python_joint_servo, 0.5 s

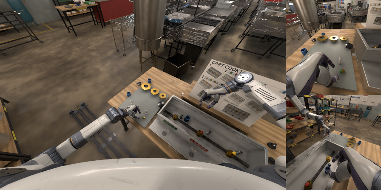R joints 38 66 -42 77 118 -88 -52, 442 -390 1011, -44 23 -87, 46 89 0, 17, tips 15 24 124, 15 70 125, 6 43 74, -10 40 66, -21 39 59. L joints 13 33 -47 107 31 -43 47, 448 29 865, -11 -53 -84, -98 21 0, 17, tips 15 -24 124, 15 -69 125, 6 -44 74, -10 -40 66, -22 -39 59. Torso joints 818. Base. Head 0 52. Camera 126 -1 1523, 62 0 -79, 0 -100 0
right.servo_j([0.655, 1.159, -0.725, 1.347, 2.064, -1.539, -0.912])
right.gripper.move(0.017)
right.move_thumb(0.015, 0.024, 0.124)
right.move_index(0.015, 0.070, 0.125)
right.move_middle(0.006, 0.043, 0.074)
right.move_ring(-0.010, 0.040, 0.066)
right.move_little(-0.021, 0.039, 0.059)
left.servo_j([0.224, 0.575, -0.821, 1.862, 0.541, -0.745, 0.828])
left.gripper.move(0.017)
left.move_thumb(0.015, -0.024, 0.124)
left.move_index(0.015, -0.069, 0.125)
left.move_middle(0.006, -0.044, 0.074)
left.move_ring(-0.010, -0.040, 0.066)
left.move_little(-0.022, -0.039, 0.059)
torso.move(0.818)
base.move(0.000, 0.000, 0.000)
head.move(-0.001, 0.907)

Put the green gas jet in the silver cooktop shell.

right.servo_j([0.654, 1.159, -0.725, 1.347, 2.065, -1.539, -0.912])
right.move_index(0.015, 0.068, 0.125)
right.move_middle(0.006, 0.044, 0.074)
right.move_ring(-0.010, 0.041, 0.066)
left.servo_j([0.266, 0.528, -0.852, 1.828, 0.517, -0.790, 0.804])
left.move_index(0.014, -0.069, 0.125)
left.move_little(-0.021, -0.039, 0.059)
